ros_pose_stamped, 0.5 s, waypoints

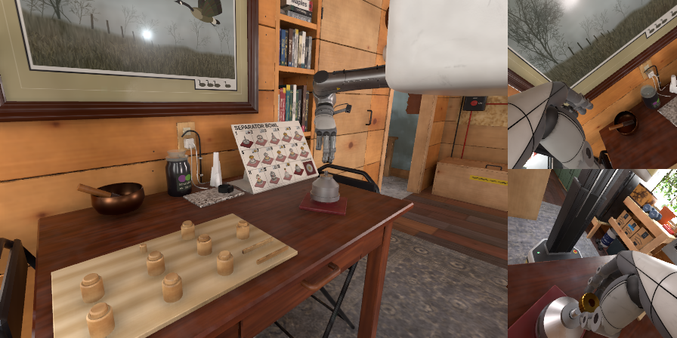R 526 -398 172, 0 0 -100, -64 77 0, 26, tips 15 30 134, 26 71 135, 7 72 135, -11 47 60. L 647 191 603, 0 0 -100, -100 0 0, 104, tips 9 10 133, 25 -112 135, 7 -113 135, -11 -113 131. Camera 25 315 351, 76 -60 -25, -62 -79 0
right_pose: {position: {x: 0.5262, y: -0.3978, z: 0.1723}, orientation: {x: 0.338, y: -0.941, z: -0.001, w: 0.000}}
right_gripper: {position: 0.0260}
right_thumb: {thumb_x: 0.0151, thumb_y: 0.0297, thumb_z: 0.1339}
right_index: {index_x: 0.0256, index_y: 0.0714, index_z: 0.1351}
right_middle: {middle_x: 0.0066, middle_y: 0.0723, middle_z: 0.1351}
right_ring: {ring_x: -0.0107, ring_y: 0.0470, ring_z: 0.0602}
left_pose: {position: {x: 0.6467, y: 0.1910, z: 0.6032}, orientation: {x: 0.707, y: -0.707, z: -0.001, w: 0.000}}
left_gripper: {position: 0.1037}
left_thumb: {thumb_x: 0.0088, thumb_y: 0.0099, thumb_z: 0.1331}
left_index: {index_x: 0.0249, index_y: -0.1125, index_z: 0.1348}
left_middle: {middle_x: 0.0065, middle_y: -0.1126, middle_z: 0.1353}
left_ring: {ring_x: -0.0114, ring_y: -0.1131, ring_z: 0.1313}

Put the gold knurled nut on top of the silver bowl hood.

right_pose: {position: {x: 0.5259, y: -0.3997, z: 0.1491}, orientation: {x: 0.340, y: -0.941, z: -0.001, w: 0.001}}
right_gripper: {position: 0.0109}
right_thumb: {thumb_x: 0.0147, thumb_y: 0.0497, thumb_z: 0.1279}
right_index: {index_x: 0.0243, index_y: 0.0608, index_z: 0.1322}
right_middle: {middle_x: 0.0070, middle_y: 0.0621, middle_z: 0.1319}
right_ring: {ring_x: -0.0107, ring_y: 0.0463, ring_z: 0.0605}
left_pose: {position: {x: 0.6466, y: 0.1911, z: 0.6032}, orientation: {x: 0.707, y: -0.707, z: -0.001, w: 0.000}}
